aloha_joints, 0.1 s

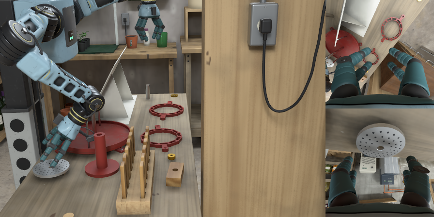R joints 64 93 -116 129 76 -87 117, 96 -390 74, -65 -15 -74, 22 -98 0, 112, tips 19 -66 131, 19 66 131, -19 66 131, -19 -66 131. L joints 109 36 -90 106 108 -96 -80, 422 99 359, 0 0 -100, 88 48 0, 38, tips 19 27 131, 19 -27 131, -19 -27 131, -19 27 131. Torso joints 752. Base. Camera 459 -1495 596, 0 94 -33, 100 -1 -3
[1.905, 0.636, -1.574, 1.853, 1.883, -1.677, -1.405, 0.34, 0.019, 0.027, 0.131, 0.019, -0.027, 0.131, -0.019, -0.027, 0.131, -0.019, 0.027, 0.131, 1.119, 1.629, -2.030, 2.244, 1.318, -1.517, 2.044, 1.00, 0.019, -0.066, 0.131, 0.019, 0.066, 0.131, -0.019, 0.066, 0.131, -0.019, -0.066, 0.131, 0.752, 0.000, 0.000, 0.000]

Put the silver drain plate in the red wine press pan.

[1.905, 0.635, -1.574, 1.852, 1.883, -1.677, -1.405, 0.34, 0.019, 0.027, 0.131, 0.019, -0.027, 0.131, -0.019, -0.027, 0.131, -0.019, 0.027, 0.131, 1.104, 1.591, -2.042, 2.205, 1.316, -1.485, 2.046, 1.00, 0.019, -0.066, 0.131, 0.019, 0.066, 0.131, -0.019, 0.066, 0.131, -0.019, -0.066, 0.131, 0.752, 0.000, 0.000, 0.000]
